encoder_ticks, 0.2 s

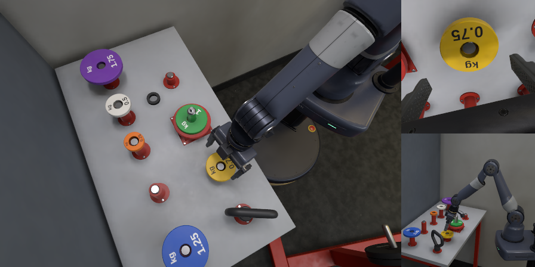R joints 17 37 97 0 31 0, 513 -140 917, 25 -8 -97, 29 96 0, 110. Torso joints 524. Base. Camera 693 -107 1558, -30 -19 -93, -60 80 3
2244,2468,3153,2047,2399,2044,110,524,0,0,2048

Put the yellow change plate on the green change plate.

2236,2524,3121,2054,2421,2035,110,524,0,0,2048
